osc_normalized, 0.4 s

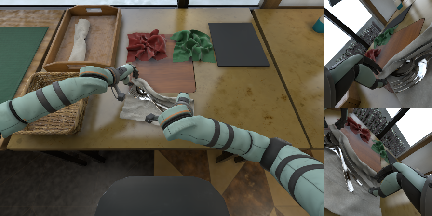R 426 -65 39, 16 -6 -99, 93 -33 17, 25, tips 13 21 105, 18 58 105, 4 58 105. L 561 118 24, 22 -13 -97, -84 48 -26, 23, tips 13 -22 105, 18 -57 105, 3 -58 105. Base. Head 0 52. Camera 163 1 543, 46 0 -89, 0 -100 0

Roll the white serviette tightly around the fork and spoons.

[0.000, 0.000, 0.000, 0.000, 0.000, 0.000, 0.38, 0.000, 0.000, 0.000, 0.000, 0.000, 0.000, 0.000, 0.000, 0.000, 0.000, 0.000, 0.000, 0.000, 0.000, 0.000, 0.78, 0.000, -0.026, 0.001, 0.000, 0.042, 0.000, 0.000, 0.032, 0.000, 0.000, 0.000, 0.000, 0.000, 0.000]
